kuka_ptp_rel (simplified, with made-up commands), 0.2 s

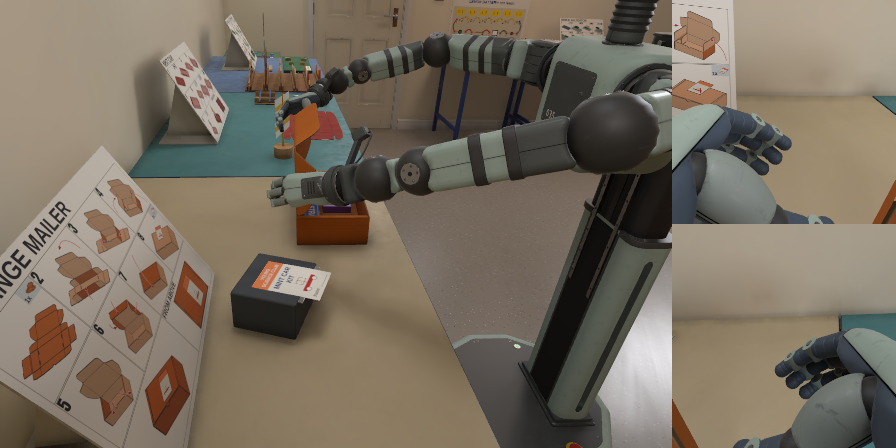R joints 91 51 67 60 4 -32 -24, 677 -278 970, 11 83 -55, 99 -12 1, 54, tips 13 6 105, 17 73 105, 3 73 105, -11 74 102. L joints 99 42 57 83 0 0 -12, 665 120 971, 17 -82 -55, -98 -18 -2, 57, tips 12 -6 105, 17 -76 106, 4 -74 105, -11 -73 102. Torso joints 722. Base. Camera 649 845 1318, -7 -86 -50, -100 6 4

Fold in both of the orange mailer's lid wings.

R: PTP_REL {A1 0.08, A2 0.13, A3 -0.01, A4 0.20, A5 0.01, A6 0.07, A7 -0.03}
R: GRIP(54.2)
L: PTP_REL {A1 0.00, A2 0.06, A3 -0.02, A4 0.18, A5 -0.06, A6 0.15, A7 -0.06}
L: GRIP(55.7)
L: SET_index({index_x 0.1, index_y 2.6, index_z -0.1})
